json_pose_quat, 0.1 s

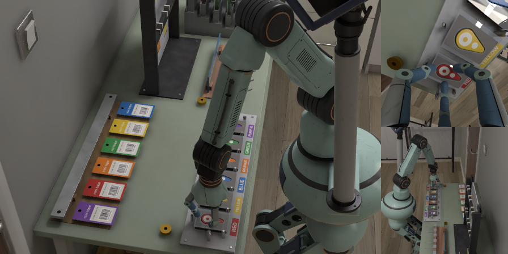R 242 256 844, 3 -3 -100, -100 0 -3, 41, tips 0 -29 147, 24 14 147, -24 14 147. Base. Camera 87 1254 2121, 15 -71 -68, -98 -20 0
{"arm": {"position": [0.242, 0.256, 0.844], "rotation": [0.001, 0.707, -0.707, 0.021], "gripper": 0.041, "thumb": [0.000, -0.029, 0.147], "index": [0.024, 0.014, 0.147], "middle": [-0.024, 0.014, 0.147]}, "base": [0.000, 0.000, 0.000]}

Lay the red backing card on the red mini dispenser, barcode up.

{"arm": {"position": [0.242, 0.256, 0.855], "index": [0.025, 0.014, 0.147]}}
